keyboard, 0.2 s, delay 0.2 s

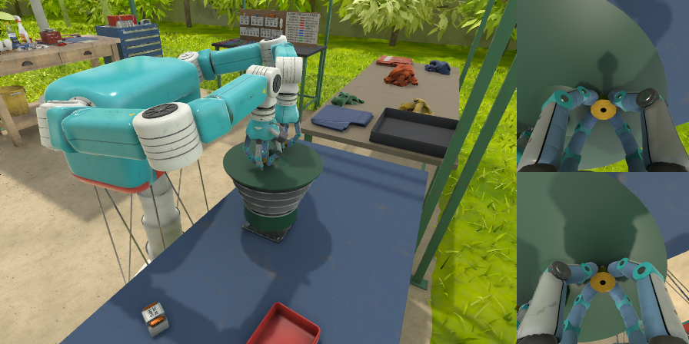R 14 400 678, 0 100 -1, -97 0 24, 21, tips 0 -17 122, 17 0 122, 0 18 121, -18 0 122. L 79 400 789, -1 100 0, 24 0 97, 20, tips 0 17 121, 16 0 122, 0 -16 122, -17 0 121. Base. Camera 679, 1 54 84, 100 -1 0

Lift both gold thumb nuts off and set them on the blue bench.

R> a14 r11 s29 x15 L> a5 r9 w34 x15
